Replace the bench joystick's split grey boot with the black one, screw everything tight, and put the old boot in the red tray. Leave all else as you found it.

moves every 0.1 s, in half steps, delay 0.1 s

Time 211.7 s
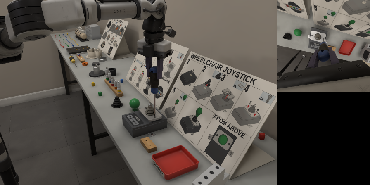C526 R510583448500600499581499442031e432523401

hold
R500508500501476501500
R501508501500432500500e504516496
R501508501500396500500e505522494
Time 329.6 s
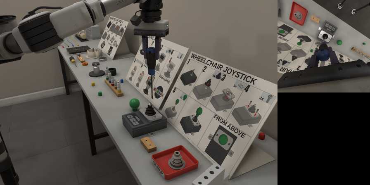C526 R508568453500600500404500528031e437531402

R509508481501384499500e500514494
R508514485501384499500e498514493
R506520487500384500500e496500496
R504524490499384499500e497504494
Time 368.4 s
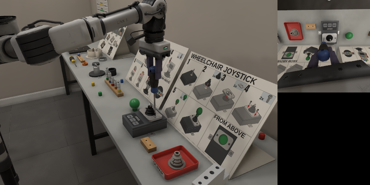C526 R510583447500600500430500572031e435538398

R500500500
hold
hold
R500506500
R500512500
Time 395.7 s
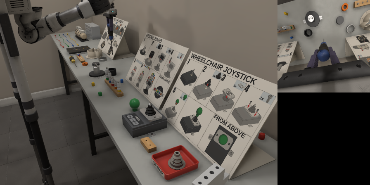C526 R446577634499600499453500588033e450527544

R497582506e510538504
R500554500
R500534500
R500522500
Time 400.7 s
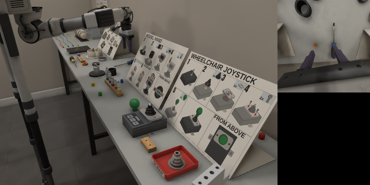C526 R470608631500600500440500580062e453543542

R440502373499480501500e476494372
R453502371499480501500e466494374
R475502367499478501500e454494372
R495502363500478503500e443498372
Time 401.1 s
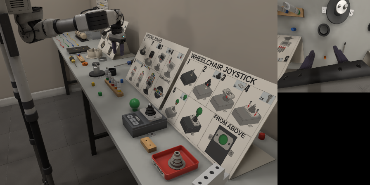C526 R459608606501600500429501571062e449542516

R516502363500478503500
R529500364499478501500
R536502368499480501500e430508404
R539500368499480501500e425502410
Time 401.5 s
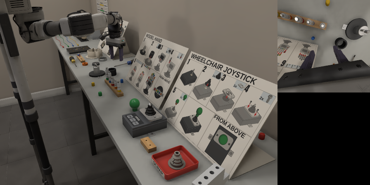C526 R461608579500600500419500559062e437542491

R540502366500480500500e424506420
R540500366500480500500e424508429
R539500368500480500500e429508441
R541500369499480499500e434504451
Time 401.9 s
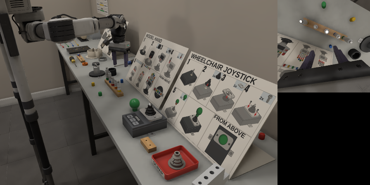C526 R469608552500600500412500547062e422544474

R541500369499480499500e440504459
R539500368499480499500e443504464
R539500368500480500500e451506471
R539500368500480500500e462508479
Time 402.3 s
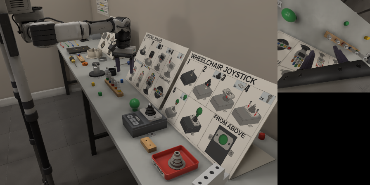C526 R477608525500600500406500534062e409545465

R541500369499480499500e471508484
R538502372499480499500e478508488
R534514388499482499500e485512492
R527526411499486499500e496518496
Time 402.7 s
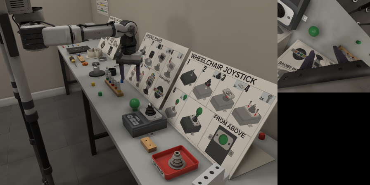C526 R485608499500600500402500521062e403547462

R517534448499490499500e497522497
R507532477e503516500
R501524496
hold
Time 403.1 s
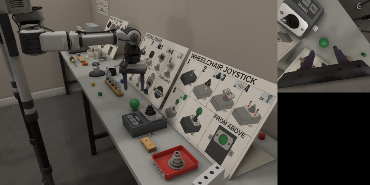C526 R489614486500600500401500514062e402551461

hold
hold
hold
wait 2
R500514500
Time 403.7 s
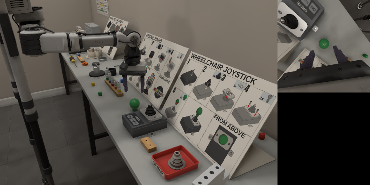C526 R489615486500600499401500514062e402551461

R500530500
R499550499
R499560499
R499566499e501530501
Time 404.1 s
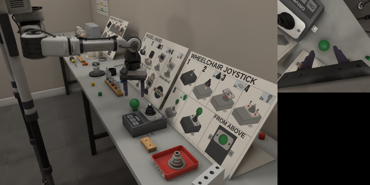C526 R489622486500600499401500514062e402554461

R500562500e503526503
R500550500e503522503
R500536500e501516501
R501518499e500506500
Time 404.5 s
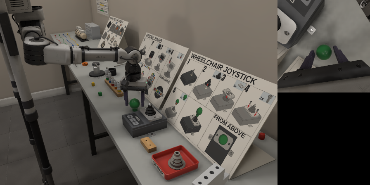C526 R489633486500600500401500514062e402560461

Re500502500
hold
R499500499500502500460
R499500499500502500460
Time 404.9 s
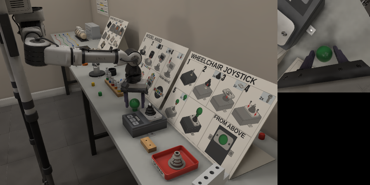C526 R489635486500600499401500514062e403561461

R500500500500500500460
hold
hold
R500500500500500500460
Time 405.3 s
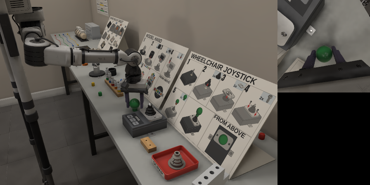C526 R489635486500600499401500514047e403561461

R500500500500500500490
R500500500500500500490
R500500500500500500490
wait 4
R500484500
R500466500
R500436500
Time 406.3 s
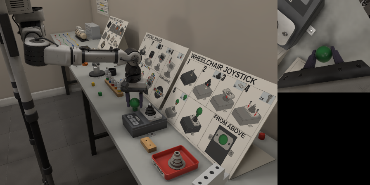C526 R489633486500600499401500514046e402560461

R501414499
R509396484500498500500e501442501
R518392468500490500500
R526412456500456500500
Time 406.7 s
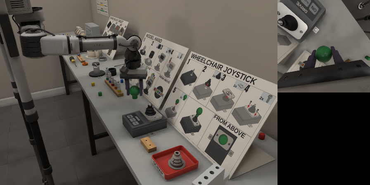C526 R490616484501600499401501513046e402553461

R530442452500418500500e520478510
R535466440500396500500e526488513
R541474432500392500500e531494517
R545480424500392497500e536500520
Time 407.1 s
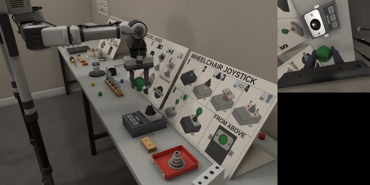C526 R496604473500600500409500459046e405547463

R546482423500394497500e542500525
R539490433499408499500e541502526
R529502451499430499500e534504522
R516516471499460499500
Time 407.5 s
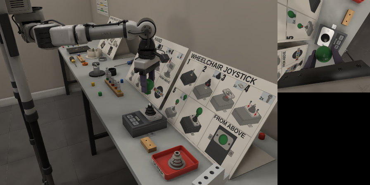C526 R504601460500600501455500411046e414547468

R509522484499484499500
R503518494
hold
hold
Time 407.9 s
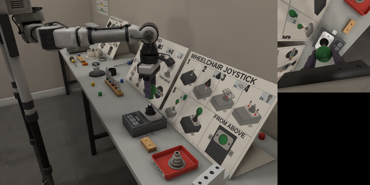C526 R506605456500600500466500406046e416549470

R500500500
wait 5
R499508499
R497518500
R497522500
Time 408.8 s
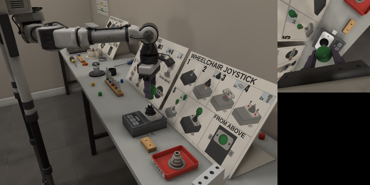C526 R506605456500600500465500406046e416549470

R497516500
R499512499
R499512499
R500512500
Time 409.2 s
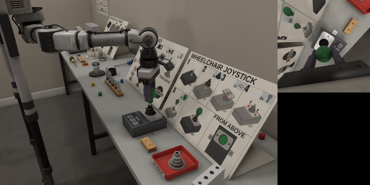C526 R505609456500600500465500406046e416551469

R500510500
hold
hold
R500504500500546500500
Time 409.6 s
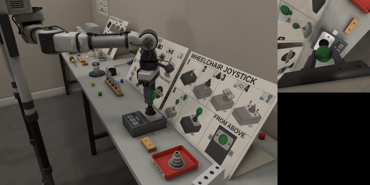C526 R505611457500600500465500406046e416552469

R500504500500590500500e501498499
R500504500500616500500
R500504500500620500500
R500504500501620501500e504498501
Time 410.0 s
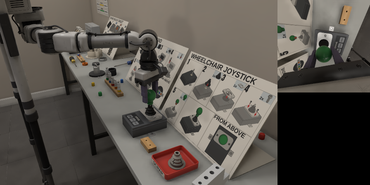C526 R505611456500600500425500434046e415552469

R500504500501620501500
R500504500501618501500
R500504500501618501500e500500500
R500504500501620501500
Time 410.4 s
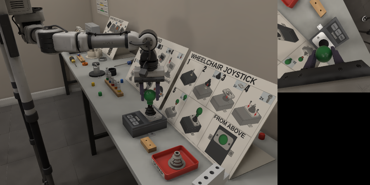C526 R505611456500600499400501510046e415552469

R500504500501620501500e501498501
R500504500503620503500
R500504500503618503500e504496504
R500504500504618501500
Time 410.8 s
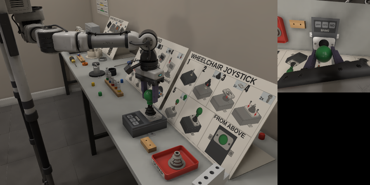C526 R505611456500600499440501580046e415551469

R500504500504620501500
R500504500504620501500e501502501
R500504500504620501500
R501504499506618500500e501498501
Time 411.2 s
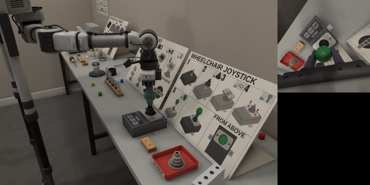C526 R505611456500600498518502598046e416551469

R501504499504618498500
R501504499504620498500e496498499
R501504499504620498500
R501504499503620497500
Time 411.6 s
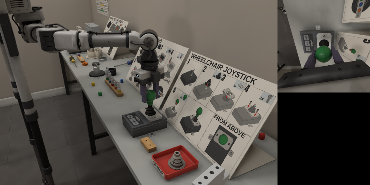C526 R505611457499600499584502554046e416550469

R501504499503618497500e498500496
R501504499501618499500
R501504499500620497500
R501504499499620499500e497496497
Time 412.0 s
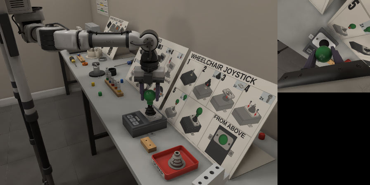C526 R505611457499600500597501475046e416550470

R501504499500620500500
R501504499500618500500
R501504499500612500500e499496499
R500504497500574500500
